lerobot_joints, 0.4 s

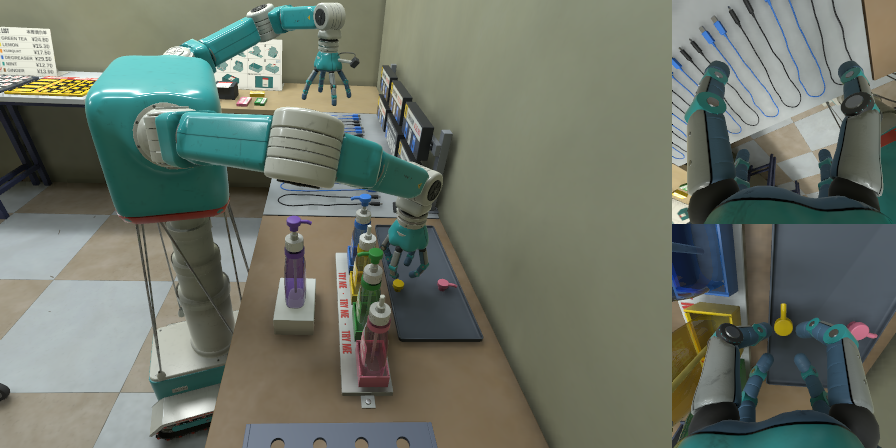R joints 91 79 -109 94 105 -62 81, 469 -439 72, 0 0 -100, 57 -82 0, 38, tips 0 -26 123, 26 0 123, 0 26 123, -26 0 123. L joints 106 49 -74 91 -69 97 -25, 463 139 293, 0 0 -100, 0 -100 0, 126, tips 0 73 123, 73 0 123, 0 -73 123, -73 0 123. Torso joints 412. Base. Camera 118 -954 602, 28 77 -57, 95 -31 5
{"right_j1.pos": 91.4, "right_j2.pos": 79.0, "right_j3.pos": -108.8, "right_j4.pos": 93.6, "right_j5.pos": 104.8, "right_j6.pos": -61.9, "right_j7.pos": 81.4, "right_grip.pos": 30, "right_thumb_x.pos": 0.0, "right_thumb_y.pos": -25.5, "right_thumb_z.pos": 123.4, "right_index_x.pos": 25.6, "right_index_y.pos": 0.0, "right_index_z.pos": 123.1, "right_middle_x.pos": 0.0, "right_middle_y.pos": 25.7, "right_middle_z.pos": 123.0, "right_ring_x.pos": -25.9, "right_ring_y.pos": 0.0, "right_ring_z.pos": 123.0, "left_j1.pos": 105.5, "left_j2.pos": 49.2, "left_j3.pos": -74.4, "left_j4.pos": 90.6, "left_j5.pos": -69.5, "left_j6.pos": 96.9, "left_j7.pos": -24.6, "left_grip.pos": 100, "left_thumb_x.pos": 0.0, "left_thumb_y.pos": 72.7, "left_thumb_z.pos": 123.1, "left_index_x.pos": 72.8, "left_index_y.pos": 0.0, "left_index_z.pos": 123.1, "left_middle_x.pos": 0.0, "left_middle_y.pos": -72.8, "left_middle_z.pos": 123.1, "left_ring_x.pos": -72.8, "left_ring_y.pos": 0.0, "left_ring_z.pos": 123.1, "t1.pos": 411.7, "forward.pos": 0.0, "left.pos": 0.0, "turn_left.pos": 0.0}

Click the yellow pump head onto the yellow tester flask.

{"right_j1.pos": 87.8, "right_j2.pos": 77.0, "right_j3.pos": -109.0, "right_j4.pos": 92.3, "right_j5.pos": 103.5, "right_j6.pos": -58.5, "right_j7.pos": 81.7, "right_grip.pos": 30, "right_thumb_x.pos": 0.0, "right_thumb_y.pos": -26.2, "right_thumb_z.pos": 122.9, "right_index_x.pos": 26.5, "right_index_y.pos": 0.0, "right_index_z.pos": 122.5, "right_middle_x.pos": 0.0, "right_middle_y.pos": 26.6, "right_middle_z.pos": 122.4, "right_ring_x.pos": -25.8, "right_ring_y.pos": 0.0, "right_ring_z.pos": 123.0, "left_j1.pos": 105.5, "left_j2.pos": 49.2, "left_j3.pos": -74.4, "left_j4.pos": 90.7, "left_j5.pos": -69.5, "left_j6.pos": 96.8, "left_j7.pos": -24.6, "left_grip.pos": 100, "left_thumb_x.pos": 0.0, "left_thumb_y.pos": 72.7, "left_thumb_z.pos": 123.1, "left_index_x.pos": 72.8, "left_index_y.pos": 0.0, "left_index_z.pos": 123.1, "left_middle_x.pos": 0.0, "left_middle_y.pos": -72.8, "left_middle_z.pos": 123.1, "left_ring_x.pos": -72.8, "left_ring_y.pos": 0.0, "left_ring_z.pos": 123.1, "t1.pos": 411.7, "forward.pos": -0.1, "left.pos": 0.0, "turn_left.pos": 0.0}
